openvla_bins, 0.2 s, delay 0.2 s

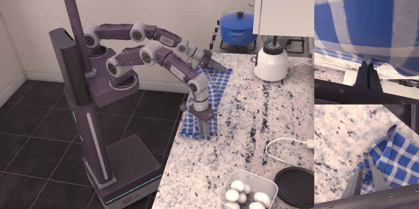R 211 125 1599, 17 81 57, -56 -40 73, 25. L 369 -197 1984, 87 48 13, 23 -63 74, 2. Camera 1139, -10 -78 -62

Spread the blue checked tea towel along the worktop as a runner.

129 128 128 128 128 128 34 128 128 128 128 128 128 0
